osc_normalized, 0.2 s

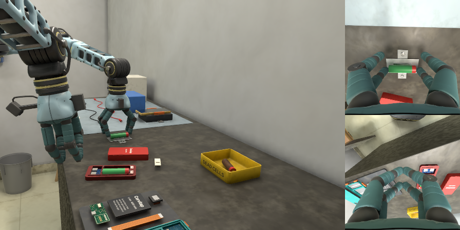R 380 -30 957, 17 1 -99, -7 100 0, 0, tips 19 -5 131, 19 7 131, -19 6 131, -19 -6 131. L 419 353 892, 0 0 -100, 90 44 0, 71, tips 19 44 131, 19 -44 131, -19 -39 131, -19 39 131. Base. Camera 561 -544 1178, 6 97 -24, 100 -5 5

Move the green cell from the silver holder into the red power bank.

[0.000, 0.000, 0.000, 0.000, 0.000, 0.000, 1.00, 0.000, -0.006, -0.003, 0.000, 0.010, 0.004, 0.000, 0.008, -0.002, 0.000, -0.014, 0.004, 0.000, 0.000, 0.000, 0.000, 0.000, 0.000, -0.28, 0.000, 0.000, 0.000, 0.000, 0.000, 0.000, 0.000, 0.033, -0.005, 0.000, -0.035, -0.003, 0.000, 0.000, 0.000]
